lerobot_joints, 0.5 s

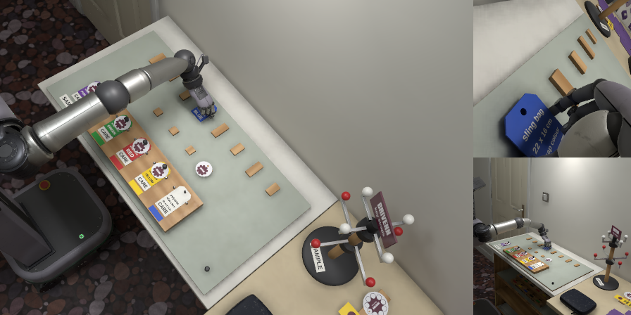R joints 103 5 22 40 117 78 -66, 637 -233 24, 1 -2 -100, -1 -100 2, 34, tips 13 7 105, 13 71 105, 5 37 61, -8 34 54. Torso joints 706. Base. Camera 110 -797 1314, 35 25 -90, 76 -64 11
{"j1.pos": 102.7, "j2.pos": 4.9, "j3.pos": 21.8, "j4.pos": 40.0, "j5.pos": 117.0, "j6.pos": 77.6, "j7.pos": -65.6, "grip.pos": 43, "thumb_x.pos": 12.7, "thumb_y.pos": 6.6, "thumb_z.pos": 104.5, "index_x.pos": 13.2, "index_y.pos": 70.9, "index_z.pos": 105.4, "middle_x.pos": 5.4, "middle_y.pos": 36.5, "middle_z.pos": 60.6, "ring_x.pos": -8.5, "ring_y.pos": 33.7, "ring_z.pos": 53.7, "t1.pos": 706.4, "forward.pos": 0.0, "left.pos": 0.0, "turn_left.pos": 0.0}

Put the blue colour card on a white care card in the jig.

{"j1.pos": 114.0, "j2.pos": 7.8, "j3.pos": 20.0, "j4.pos": 52.4, "j5.pos": 118.0, "j6.pos": 77.6, "j7.pos": -64.6, "grip.pos": 39, "thumb_x.pos": 12.8, "thumb_y.pos": 7.8, "thumb_z.pos": 104.5, "index_x.pos": 13.2, "index_y.pos": 69.1, "index_z.pos": 105.4, "middle_x.pos": 5.4, "middle_y.pos": 36.5, "middle_z.pos": 59.9, "ring_x.pos": -8.5, "ring_y.pos": 33.6, "ring_z.pos": 53.9, "t1.pos": 705.4, "forward.pos": 0.0, "left.pos": 0.0, "turn_left.pos": 0.0}
